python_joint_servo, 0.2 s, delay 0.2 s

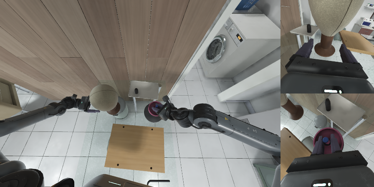R joints 72 51 -90 129 -44 -28 -85, 419 -50 130, 36 53 -76, 83 -56 0, 25. L joints 37 78 -89 87 13 70 -128, 377 343 79, 18 -98 -9, -98 -18 0, 88. Torso joints 742. Base. Head 12 64. Camera 220 12 714, 43 9 -90, 20 -98 0
right.servo_j([1.252, 0.883, -1.567, 2.255, -0.767, -0.484, -1.479])
right.gripper.move(0.025)
left.servo_j([0.654, 1.368, -1.549, 1.524, 0.232, 1.224, -2.233])
left.gripper.move(0.088)
torso.move(0.742)
base.move(0.000, 0.000, 0.000)
head.move(0.202, 1.122)

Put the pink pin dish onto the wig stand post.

right.servo_j([1.251, 0.882, -1.568, 2.254, -0.768, -0.486, -1.480])
right.gripper.move(0.040)
left.servo_j([0.654, 1.369, -1.549, 1.525, 0.232, 1.223, -2.233])
